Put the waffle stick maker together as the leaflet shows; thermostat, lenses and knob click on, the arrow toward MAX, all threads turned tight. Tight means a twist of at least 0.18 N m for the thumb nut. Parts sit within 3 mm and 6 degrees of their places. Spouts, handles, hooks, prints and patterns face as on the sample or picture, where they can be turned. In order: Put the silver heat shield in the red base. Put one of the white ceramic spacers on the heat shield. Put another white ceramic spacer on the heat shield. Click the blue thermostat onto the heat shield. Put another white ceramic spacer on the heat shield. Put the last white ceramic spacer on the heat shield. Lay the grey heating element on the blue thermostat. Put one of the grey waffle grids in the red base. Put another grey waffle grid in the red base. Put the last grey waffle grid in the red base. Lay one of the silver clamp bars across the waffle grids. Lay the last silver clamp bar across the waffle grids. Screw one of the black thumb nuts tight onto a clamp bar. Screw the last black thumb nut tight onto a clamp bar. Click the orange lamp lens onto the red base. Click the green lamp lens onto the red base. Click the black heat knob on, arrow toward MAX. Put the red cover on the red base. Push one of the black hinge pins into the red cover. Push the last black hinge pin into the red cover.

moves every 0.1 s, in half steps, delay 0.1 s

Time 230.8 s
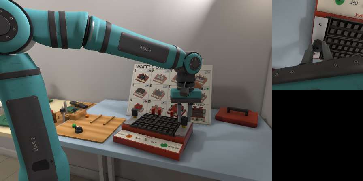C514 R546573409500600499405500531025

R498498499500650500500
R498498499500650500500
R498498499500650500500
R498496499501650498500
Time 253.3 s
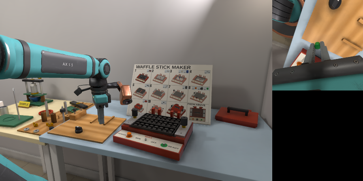C514 R463578418499600501463499593016

R603500445
R603500445
R607500442
R610500442
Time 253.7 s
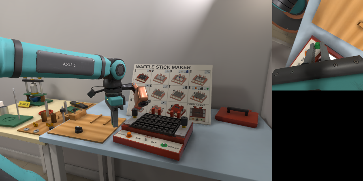C514 R479578410499600501463499593016

R616500438
R620500436
R626502432
R632504431
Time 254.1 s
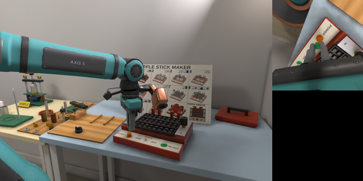C514 R497578400500600501463499593016

R629508432
R621512434
R592518448
R561524463
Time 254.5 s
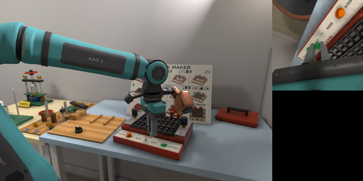C514 R517579390500600501463499593016

R531520481
hold
R505504496
hold
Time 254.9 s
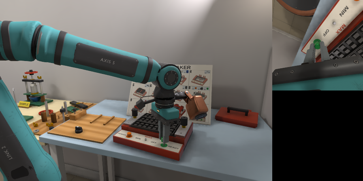C514 R522582387500600500463500593016

hold
hold
R500500500
R500504500
R498510499
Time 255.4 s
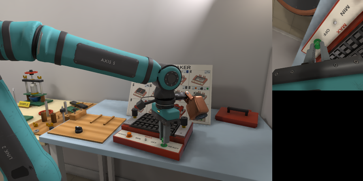C514 R523582387500600500463500593016

R499512497
R499514497
R499514497
R498514499
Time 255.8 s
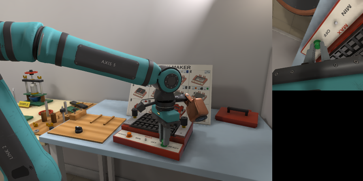C514 R523585387500600500463500593016

R498514499
R500514500
R500520500
R500522500
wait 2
R501528498
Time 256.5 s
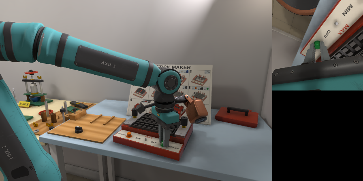C514 R523585387501600500463500593016

R501534498
R501540498
R500542500
R498538499
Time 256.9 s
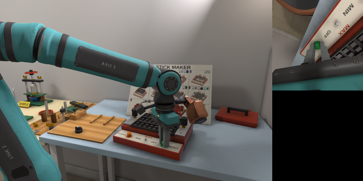C514 R523586387501600500463500593016

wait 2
R498518499
R498502499
R498500499
R498500499500500500510
R499500497500500500509
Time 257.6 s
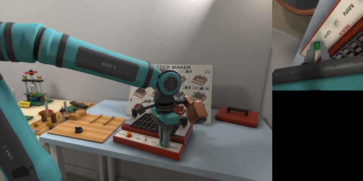C514 R523586387501600500463500593016

hold
hold
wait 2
R500488500
R501478498
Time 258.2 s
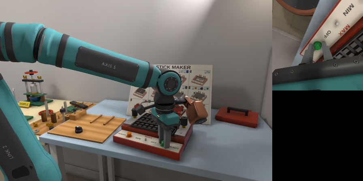C514 R523586387500600500463500593025

R501468498
R499468497
R499476497
hold
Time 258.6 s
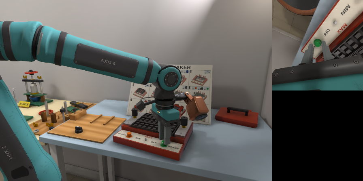C514 R523582387501600500463500593025

hold
hold
R500498500500500500475
hold
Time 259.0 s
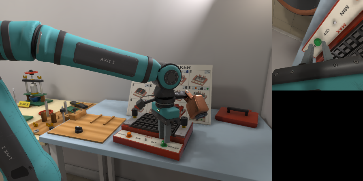C514 R523581387501600500463500593017

hold
hold
R499500497
R499506497
R499512497
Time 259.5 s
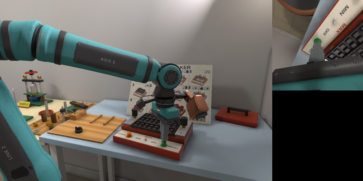C514 R523581387501600500463500593000

R498516499
R498518499
R498522499
R498528499
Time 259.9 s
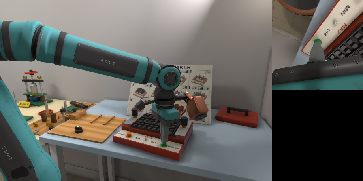C514 R523582387501600500463500593000

R498534499
R498540499
R498546499
R498546499
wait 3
R498534499
R498520499
R496500500501502503500
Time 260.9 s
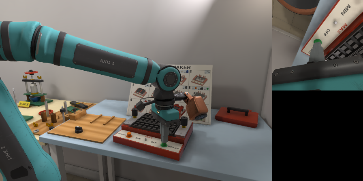C514 R523583387501600500463500593000

R490480501
R468472512501508503500
R441468525500514500500
R410476539500522500500
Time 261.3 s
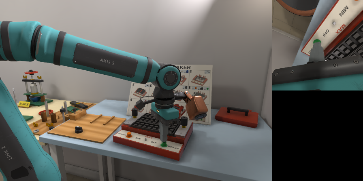C514 R520580388500600500466500594000

R387484547500528500500
R373492556500532500500
R368496557502534501532
R372498555502532501500
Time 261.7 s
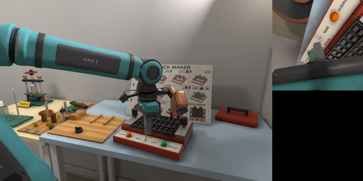C514 R503578396501600499480501598000

R378500552502530501500
R386500549501528503500
R393500549501528503500
R397500546501526503500
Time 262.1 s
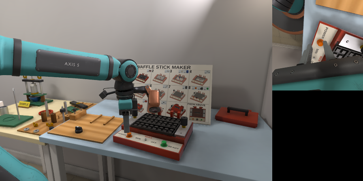C514 R484578404501600499497501600032

R401500544502526501500
R402500544502524501500
R403500543502524501500
R402500544501524503500
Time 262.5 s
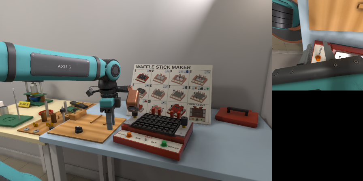C514 R468578411502600499511500599032

R402500544501524503500
R402502544501524503500
R402502544501524503500
R402504546501524503500
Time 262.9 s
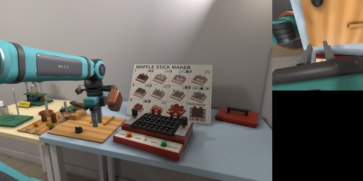C514 R452579418502600499524500597032

R399508547501524503500
R399514547501524503500
R414522540501522503500
R439526528501516503500
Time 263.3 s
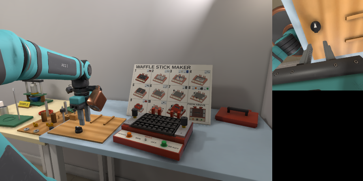C514 R437580426501600500537500593032

R466522516501510503500
R484514507
hold
hold
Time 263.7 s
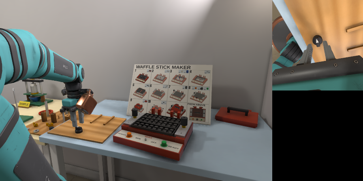C514 R431584428500600500542500591032

hold
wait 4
R500508500
R500516500
R499524497
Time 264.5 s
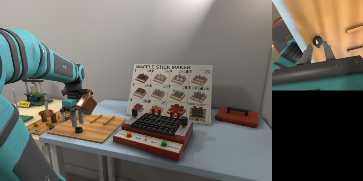C514 R431585428500600500542500591032

R499524497
R499518497
R500510500
hold
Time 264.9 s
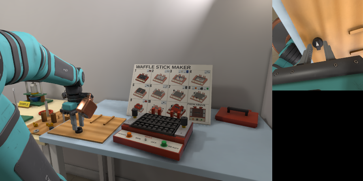C514 R431588428500600500542500591032

R500500500
R500500500500500500468
hold
hold
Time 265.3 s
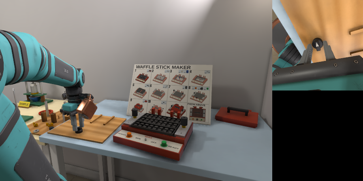C514 R431589428500600500542500591011

hold
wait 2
R500488500500502500500
R501476498500506500500
R509460496500516500500
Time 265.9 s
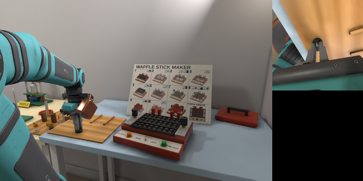C514 R431587428500600500543500590010

R519448490500526500500
R537444482500538500500
R555446475500544500500
R570458468500548500500
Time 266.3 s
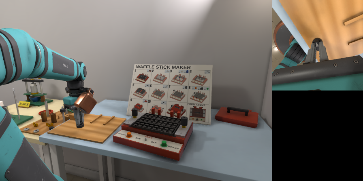C514 R436579426500600500558500581010

R578468465501548498500
R582478463499550497500
R585484462499550497500
R586492463498550499500
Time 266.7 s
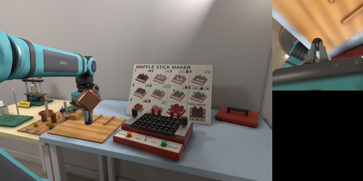C514 R448575421499600500578500563010

R586494463499550497500
R586498463499550497500
R587498461499550497500
R587500461498550499500
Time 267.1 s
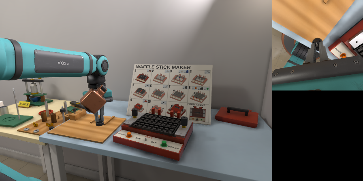C514 R462574415499600500592500539010

R587500461498550499500
R586500463498550499500
R586500463499550497500
R587500461499550497500
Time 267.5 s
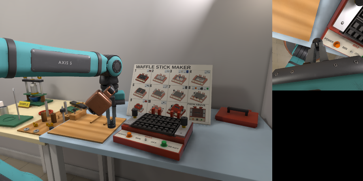C514 R475574409499600500599501513010

R589500462499550497500
R589502462498550499500
R589502462498550499500
R587504461498550499500
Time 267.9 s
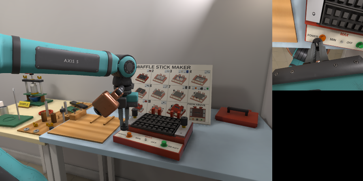C514 R489575403499600501599501485010

R587506461498548499500
R581510465498546499500
R573516467498542499500
R554520477498532499500
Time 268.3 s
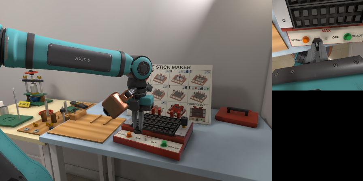C514 R502576398499600500592501460010

R534520484498520499500
R516514493500510500500
R506508497
hold
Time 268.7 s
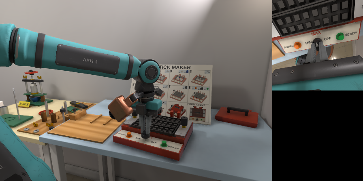C514 R506579396500600500588500452010

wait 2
R499500497
R499504497
R499508497
R499512497
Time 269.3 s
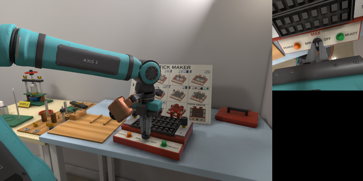C514 R506579396500600500588500452010

R499514497
R499514497
R498516499
R500516500
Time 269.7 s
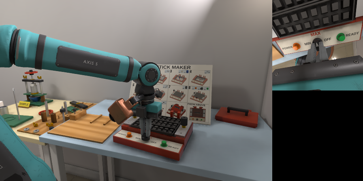C514 R506582396500600500588500452010

R500514500
R500518500
R500522500
hold
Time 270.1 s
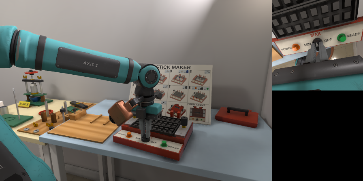C514 R506582396500600500588500452010

R500520500
hold
hold
R500514500
R500508500
R500502500
R500498500
R500496500
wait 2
R500496500500500500510
R500496500500500500508
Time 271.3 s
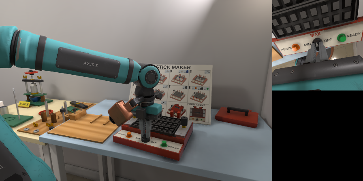C514 R506582396500600500588500452012

hold
hold
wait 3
R501486498500498500500
R505474498
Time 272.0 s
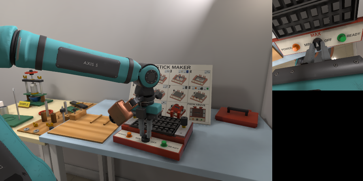C514 R506582396500600500588500452018

R526462498500490500500
R554462498500482500500
R593468497500474500500
R623476497500466500500
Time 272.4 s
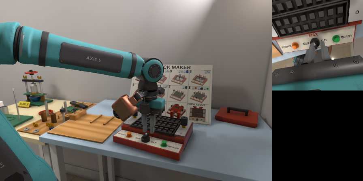C514 R511577396500600500591500458018

R642484498500462500500
R650490501500460500521
R653494504500460500500
R653498509501460498500
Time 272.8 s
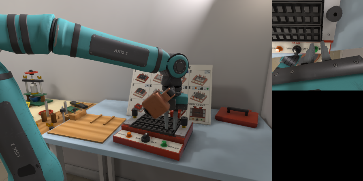C514 R536574396499600500598501480018

R652500515501460498500
R650500521499460497500
R648498529499460497500
R646498537499458497500
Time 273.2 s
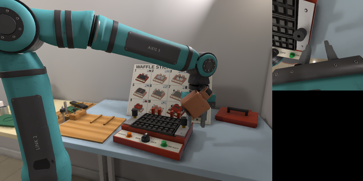C514 R560574399499600500600501502039

R640498548501458498500
R637498557501458498500
R631498570501460498500
R628498579501460498500
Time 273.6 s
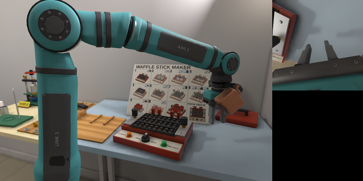C514 R583574408500600500597500525039

R621498587501460498500
R617498594501460498500
R609498601501460498500
R603498607501460498500
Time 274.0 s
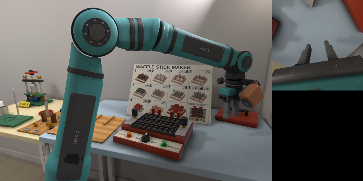C514 R602574422500600500589500546039

R598498613501460498500
R593498617501460498500
R589500620500460500500
R587502621502460501500
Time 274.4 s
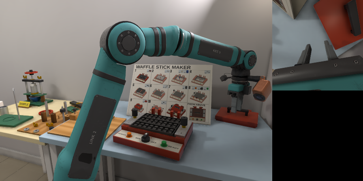C514 R618574441500600499576500565039

R580506615503462499500
R568510604503466499500
R550514575501474498500
R529518548501482498500
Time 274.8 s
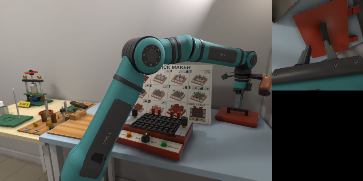C514 R630576458500600500562501578039

R513514521
hold
hold
hold
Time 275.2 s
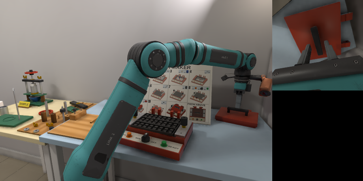C514 R631578461500600500559500581039

R498498499
hold
hold
hold
R496494498
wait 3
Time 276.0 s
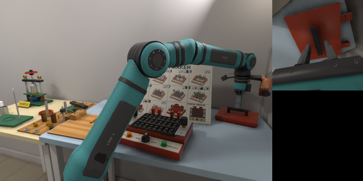C514 R631578461500600500559500581039

hold
R497504496
R497512496
R497524496
R499530497
R499530497
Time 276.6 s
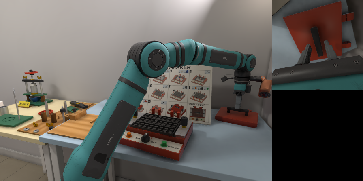C514 R631581461500600500559500581039

R498524499
R498514499
hold
hold
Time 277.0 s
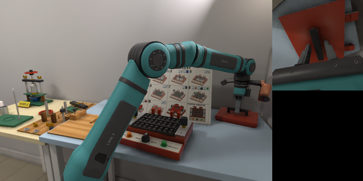C514 R631585461500600500559500581039

R498498499500500500461
hold
hold
hold
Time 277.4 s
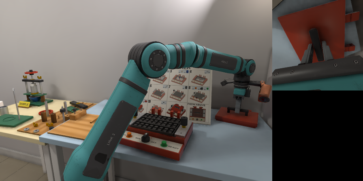C514 R631585461500600500559500581019

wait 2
R497482496
R497466496
R495432488
R489400478500498500500
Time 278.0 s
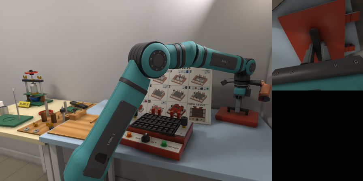C514 R631583461500600500559500581019

R481380455
R471376432501496498500
R463390406
R453408387501496498500
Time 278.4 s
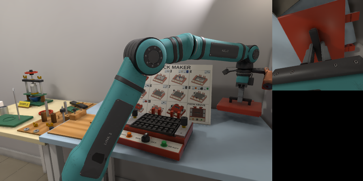C514 R628564451500600500558500582019

R446432374
R441450367500496500500
R436464364
R430476366500496500500
